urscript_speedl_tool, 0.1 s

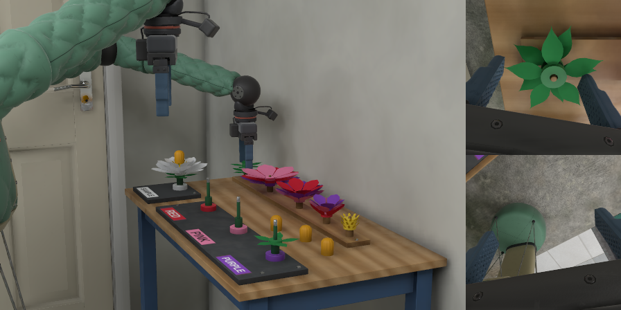R -122 202 1346, 0 100 0, 4 0 -100, 110. L 34 504 2209, 0 100 0, 17 0 -99, 84. Camera 565, 0 21 98, 100 1 0

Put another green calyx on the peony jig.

speedl(in_tool([0.000, 0.000, 0.000, 0.00, 0.00, 0.00]), a=5) # right
rq_move(0) # right
speedl(in_tool([-0.004, 0.022, -0.077, 0.00, 0.00, 0.04]), a=5) # left
rq_move(78) # left
